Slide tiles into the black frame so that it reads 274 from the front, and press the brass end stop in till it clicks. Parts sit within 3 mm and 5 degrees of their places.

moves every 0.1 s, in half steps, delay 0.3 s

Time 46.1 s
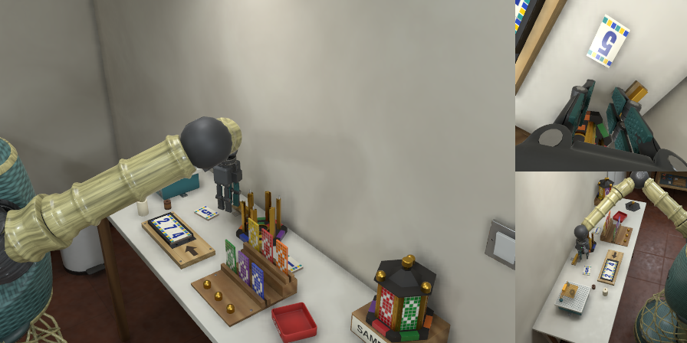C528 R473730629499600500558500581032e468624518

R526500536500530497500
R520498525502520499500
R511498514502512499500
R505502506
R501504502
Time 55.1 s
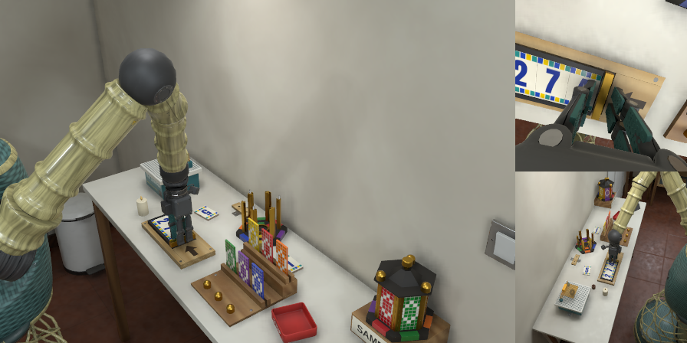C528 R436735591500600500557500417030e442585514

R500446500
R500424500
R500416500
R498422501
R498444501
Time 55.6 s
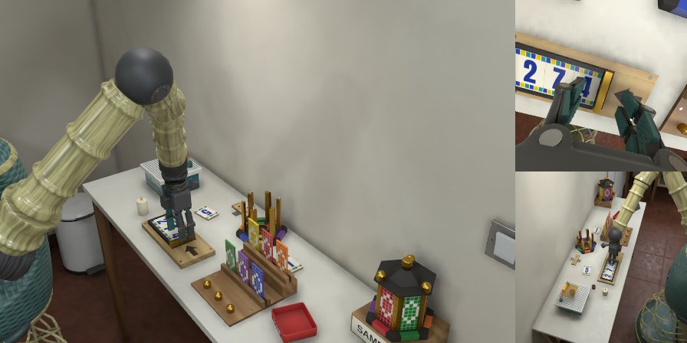C528 R436728591500600500557500418076e440582509

R501466502
R501486502
hold
hold
hold
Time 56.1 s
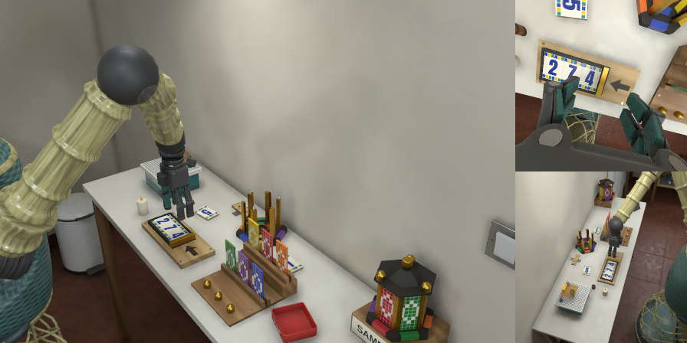C528 R436710591500600500557500418079e436578497

hold
R499500498
hold
hold
R500500500
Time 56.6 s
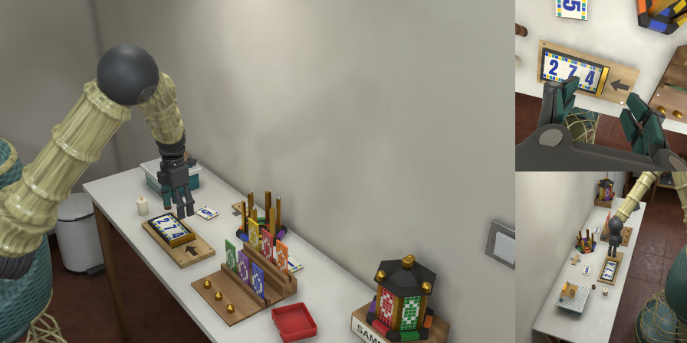C528 R436710591500600500557500418079e436578497

hold
hold
hold
hold
hold
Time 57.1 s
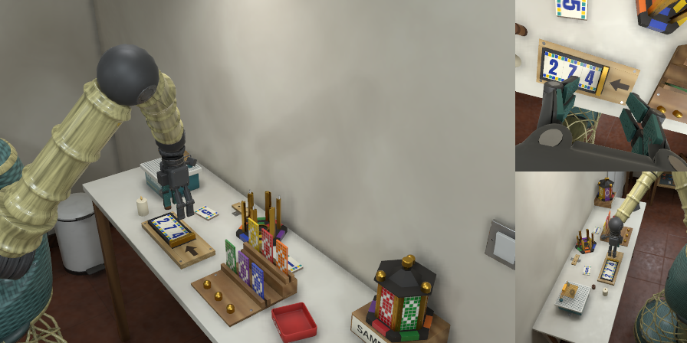C528 R436710590500600500557500418079e436578496

done
